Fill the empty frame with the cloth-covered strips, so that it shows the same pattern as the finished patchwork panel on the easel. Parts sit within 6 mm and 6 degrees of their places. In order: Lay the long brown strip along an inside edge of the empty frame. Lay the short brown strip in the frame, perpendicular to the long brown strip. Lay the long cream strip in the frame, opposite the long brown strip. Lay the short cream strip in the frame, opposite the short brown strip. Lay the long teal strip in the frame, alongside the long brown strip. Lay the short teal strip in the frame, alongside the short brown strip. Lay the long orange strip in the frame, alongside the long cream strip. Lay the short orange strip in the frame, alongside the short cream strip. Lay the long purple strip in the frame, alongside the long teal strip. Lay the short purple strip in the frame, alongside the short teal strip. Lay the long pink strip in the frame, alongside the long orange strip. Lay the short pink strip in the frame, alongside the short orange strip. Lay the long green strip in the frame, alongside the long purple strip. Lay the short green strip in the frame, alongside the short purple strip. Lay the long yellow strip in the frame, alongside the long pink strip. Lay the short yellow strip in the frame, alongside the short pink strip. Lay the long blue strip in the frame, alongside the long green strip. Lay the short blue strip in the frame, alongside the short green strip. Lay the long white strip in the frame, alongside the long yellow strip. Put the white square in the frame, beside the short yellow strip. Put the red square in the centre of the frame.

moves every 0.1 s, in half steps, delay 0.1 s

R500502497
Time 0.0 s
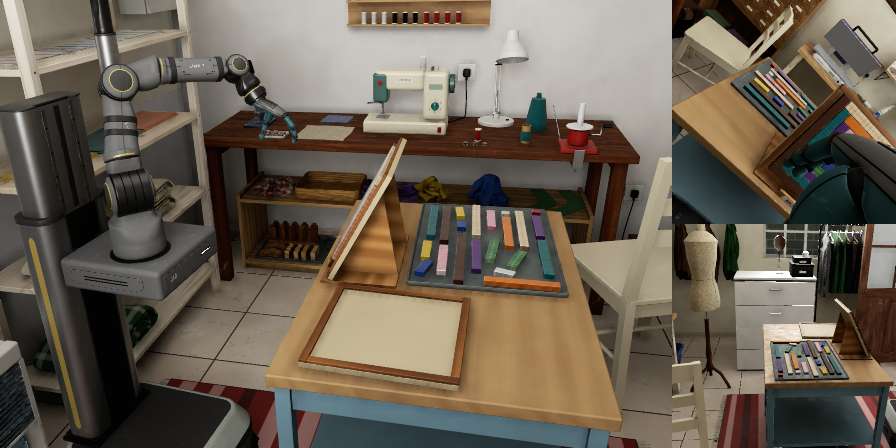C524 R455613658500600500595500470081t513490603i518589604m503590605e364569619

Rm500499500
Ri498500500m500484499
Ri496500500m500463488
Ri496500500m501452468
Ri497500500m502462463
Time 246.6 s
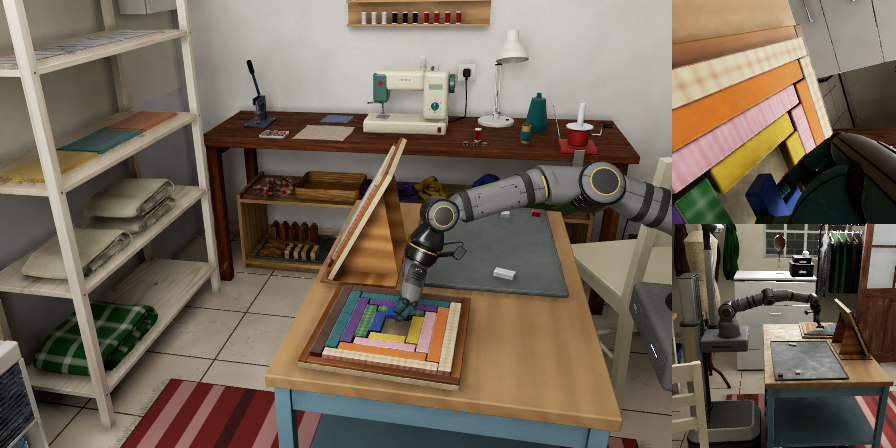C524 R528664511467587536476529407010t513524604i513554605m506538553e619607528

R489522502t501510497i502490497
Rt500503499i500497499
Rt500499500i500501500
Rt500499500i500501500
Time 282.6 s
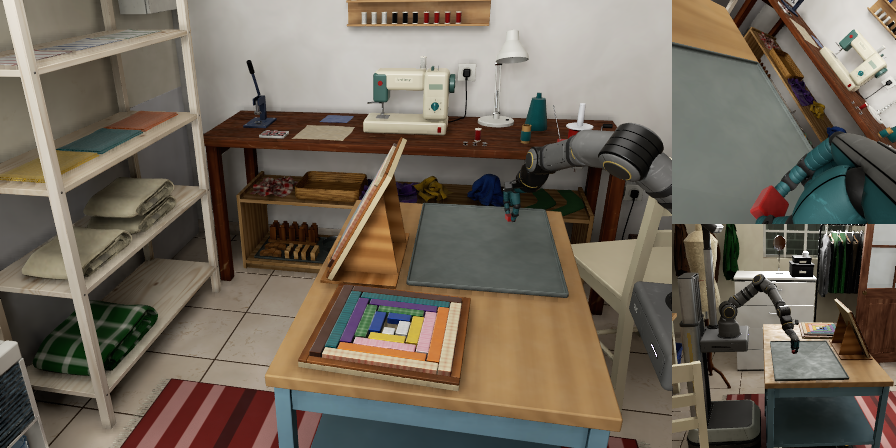C524 R609658615500600503481497598010t512524604i513554605m506538553e629587520

R404500385500464500500
R404500385500464500500
R403502383499464499500e542468434
R401500384500464500500e541474438
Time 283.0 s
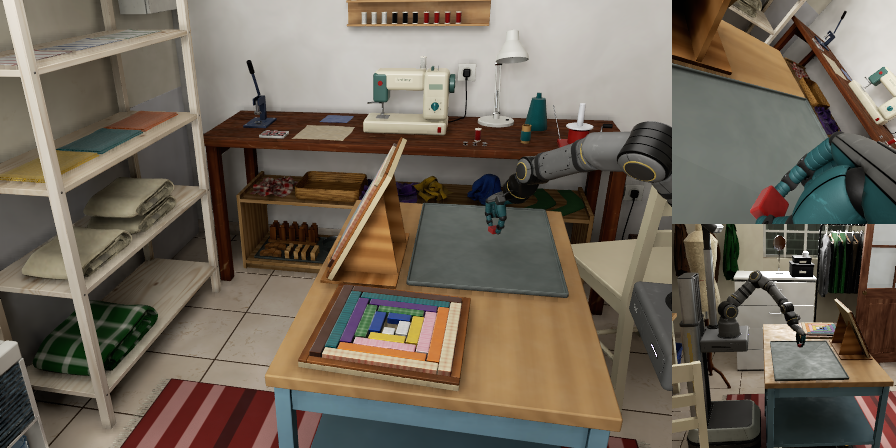C524 R594658596499600503462497593010t512524604i513554605m506538553e632583509

R401500384500464500500
R402500386500464500500
R403500383500464500500
R403500383499464501500
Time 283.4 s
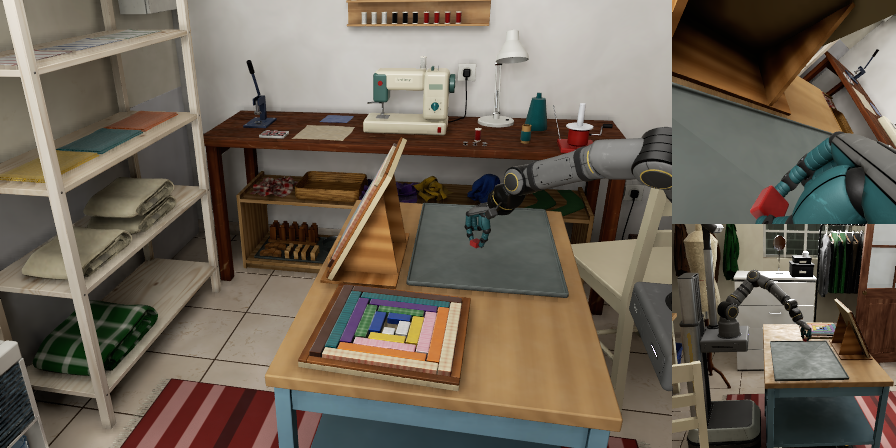C524 R577658575499600503442497582010t512524604i513554605m506538553e634584498

R403500383499466501500
R401500384500466500500
R400502383500464500500e521498461
R400500383500464500500
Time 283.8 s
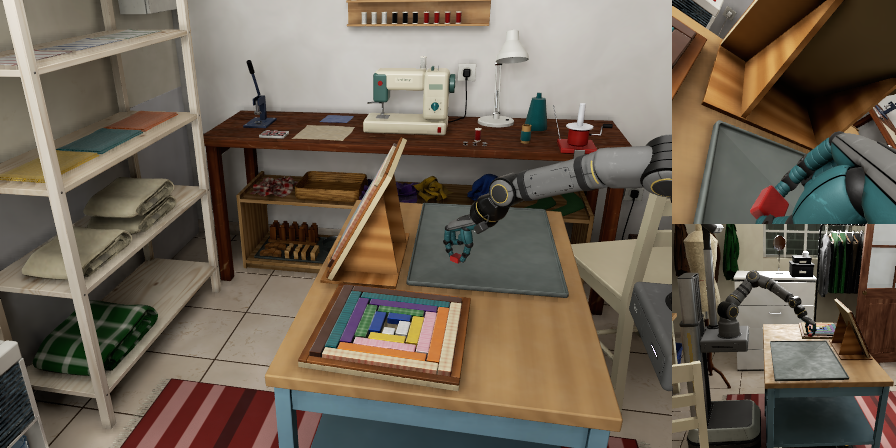C524 R563658558499600502429498571010t512524604i513554605m506538553e635585494

R401500382499464501500
R401500384501464501500
R403502383501464501500
R400502383500464500500
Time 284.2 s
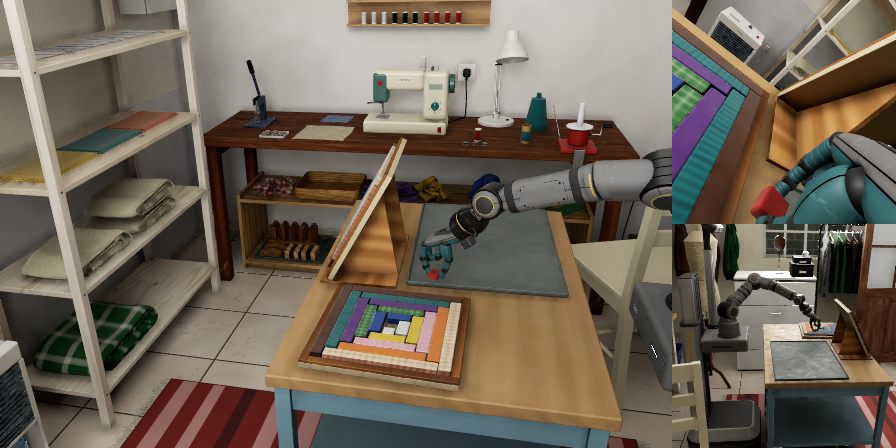C524 R546658537499600502415498553010t512524604i513554605m506538553e632591489

R400504383499466501500
R401508387499466501500
R409514396500468503500e489526488
R420518411500472503500e489526491
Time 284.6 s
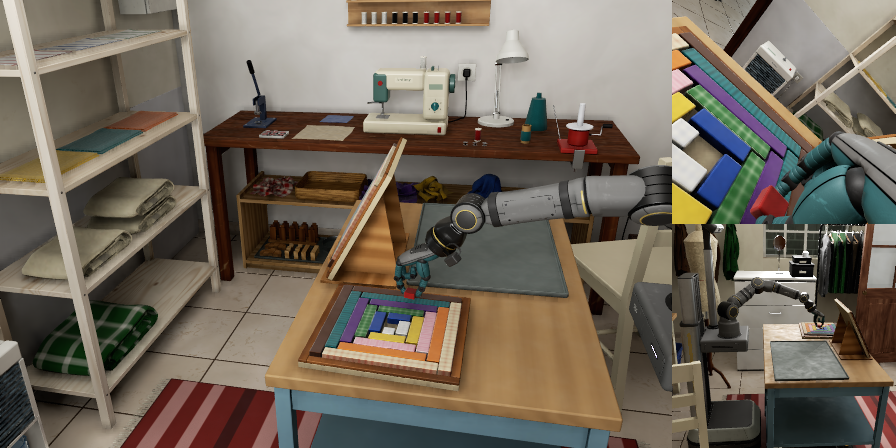C524 R533659520499600502408498538010t512524604i513554605m506538553e628596489

R437522433499478501500e495518491
R454524456499484501500
R471518478
R482512492
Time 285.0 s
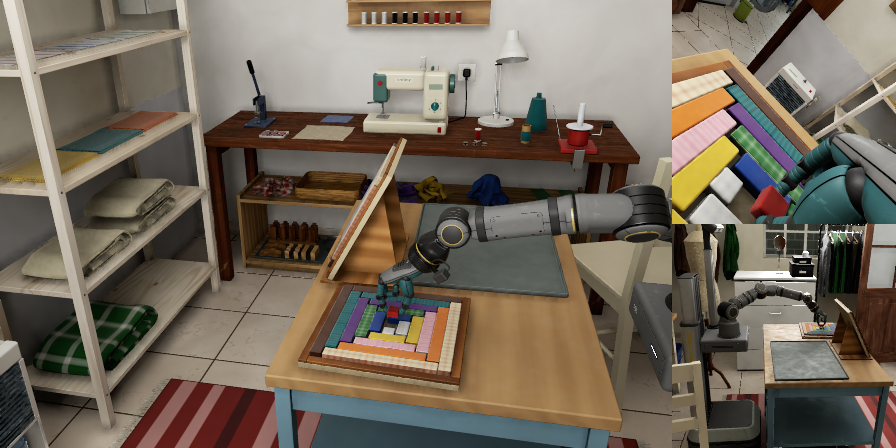C524 R524662509498600501404498527010t512524604i513554605m506538553e623605491

hold
hold
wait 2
R490500501
R490504501
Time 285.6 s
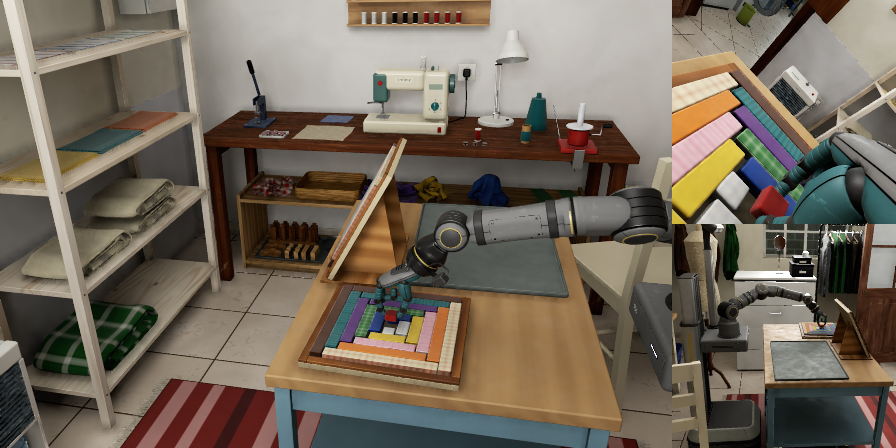C524 R524663509498600501403497526010t512524604i513554605m506538553e622606491

R489510502
R489516502
R489514502499500501500
R490512501
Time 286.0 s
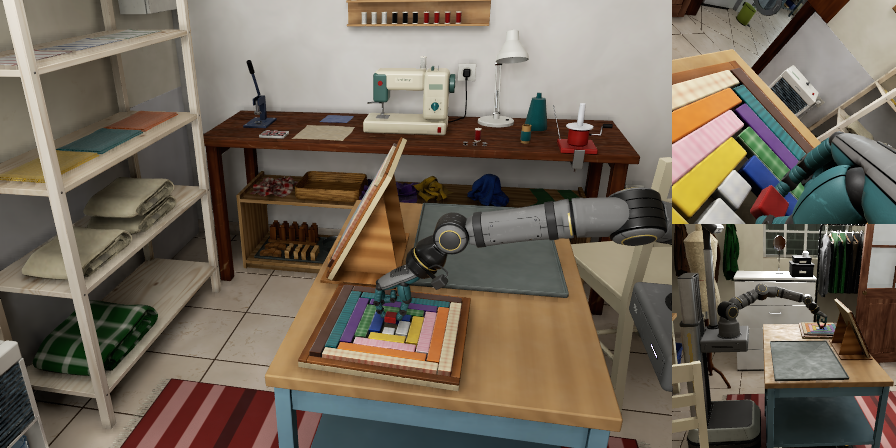C524 R523665509498600501403497526010t512524604i513554605m506538553e622607491

R490508501
R490506501t501507498i501494498
Rt500501500i500499500
Rt500499500i500501500
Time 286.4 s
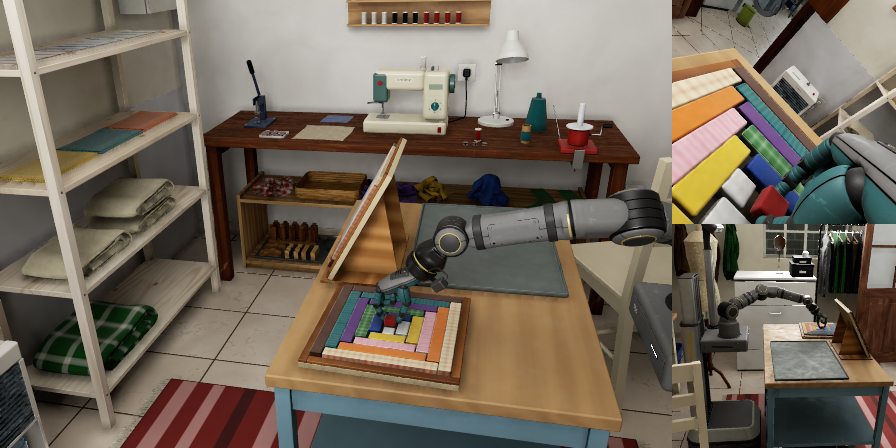C524 R523666509497600500403497526010t512523604i513555605m506538553e622607491

Rt500498500i500501500
Rt500498500i500502500
Rt500497500i500502500
Rt500497500i500503500
Rt500497500i500501500
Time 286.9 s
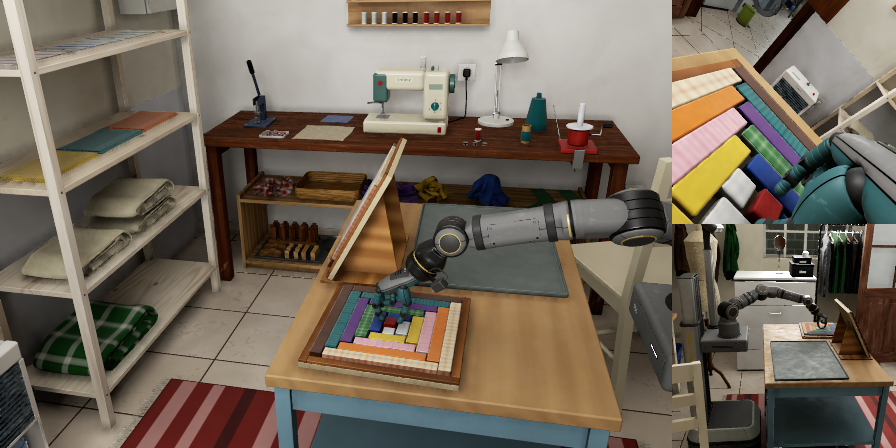C524 R523666509497600500403497526015t512521604i512558605m506538553e622607491

Rt500497500
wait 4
Rt501500500
R493502501
Rt500501500
hold
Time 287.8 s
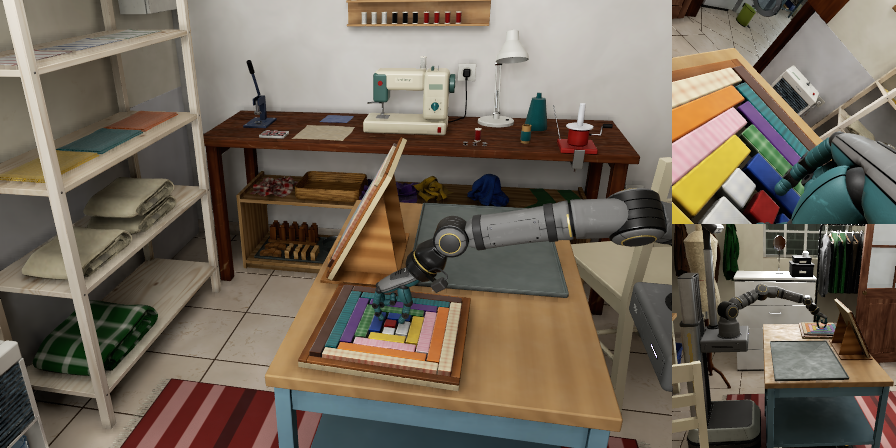C524 R523666509497600500403497526018t513518604i512558605m506538553e622607491

Rt500501500
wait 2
R491490503
R493476504t500501500
R501454507i500501500m500499502
R514436512t500497500i500503500m500499505
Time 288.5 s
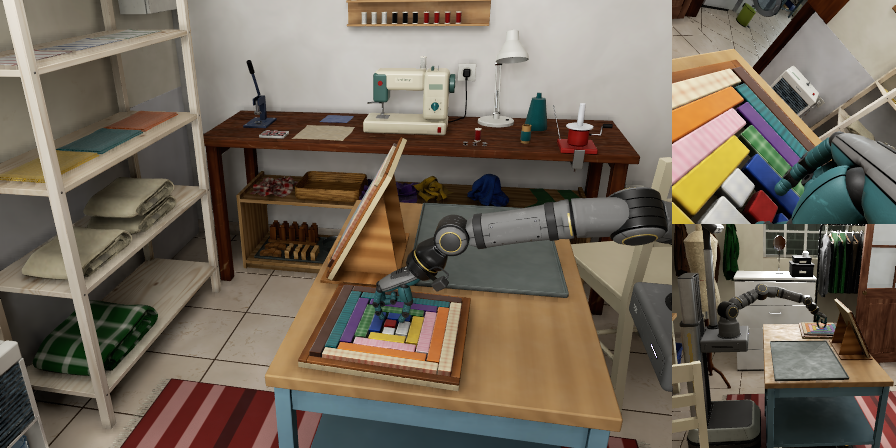C524 R524664509497600500403497526017t512519604i512558605m506538553e622606491

R537422525t500491500i500509500
R561418539t500486500i500514500m500500505
R583426551t500483500i500518500m500500505
R598440559500502497500t500486500i500514500
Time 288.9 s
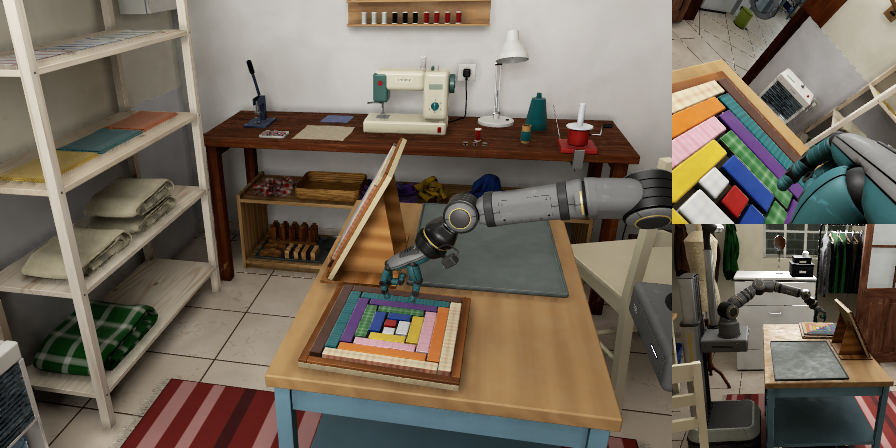C524 R529653512496600500403497526026t512512604i512566605m506537558e627596490

R608456566i500509500m500500503e614384506
R612468568e618394516
R612474571501500499500e621402527
R609480571
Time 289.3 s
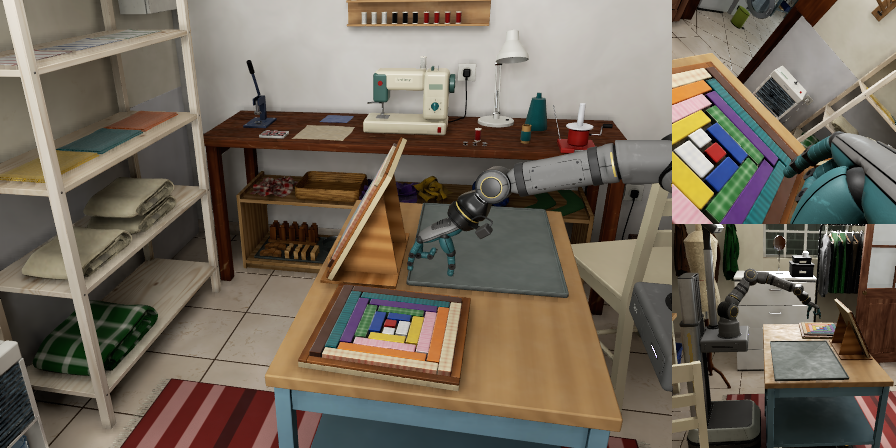C524 R547644521497600500404497526047t512499604i512581605m506537562e640581491

R598484565
R581490558
R559496546
R537502537
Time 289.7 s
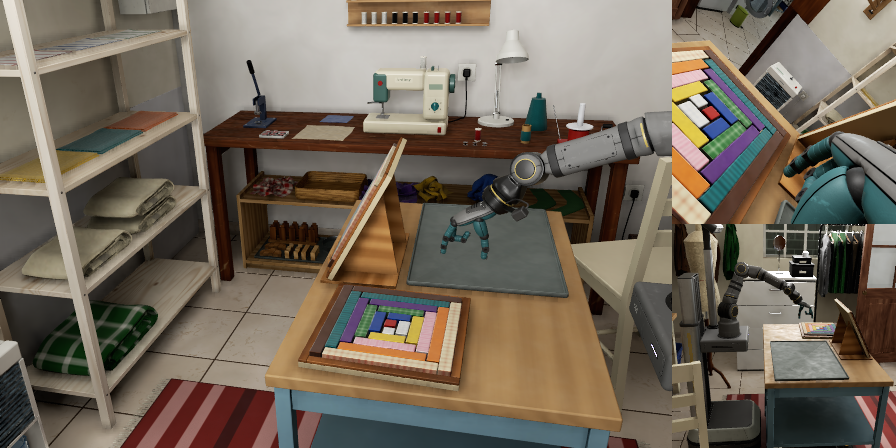C524 R566640531496600501403496526048t512498604i512581605m506537562e657568499

R516504526
hold
hold
hold
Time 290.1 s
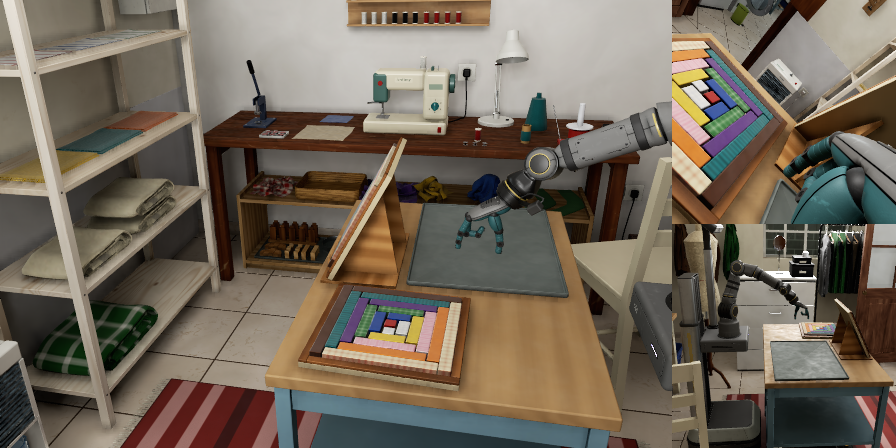C524 R571640534497600500403497526048t512498604i512581605m506537562e660567501

hold
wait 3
R481504509
hold
hold
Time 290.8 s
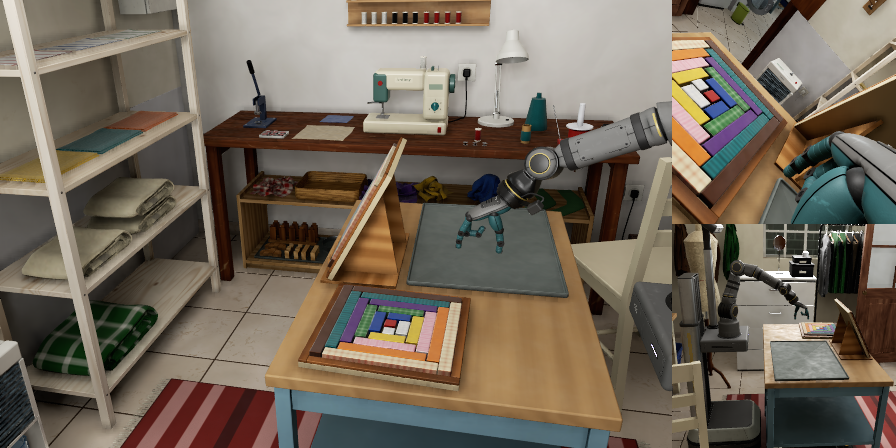C524 R571639534497600500404497526048t512498604i512581605m506537562e660567501

hold
hold
hold
hold
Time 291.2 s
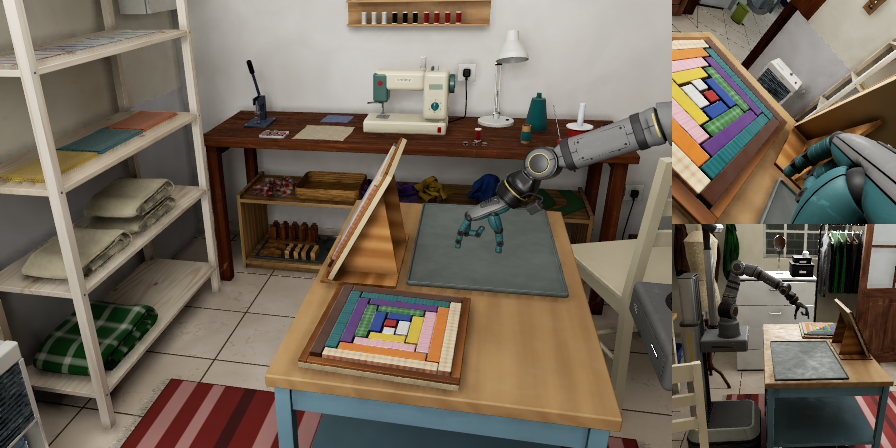C524 R571639534497600500404497526048t512498604i512581605m506537562e659567501

hold
hold
hold
hold
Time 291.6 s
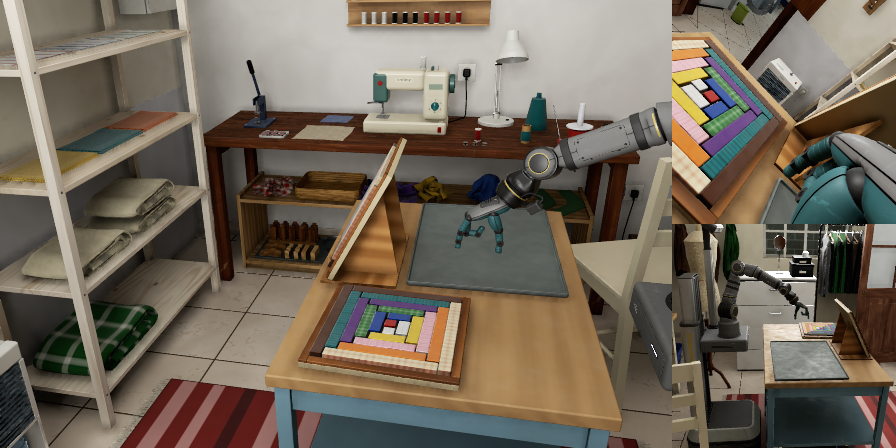C524 R571639534497600500404497526048t512498604i512581605m506537562e659567501

done
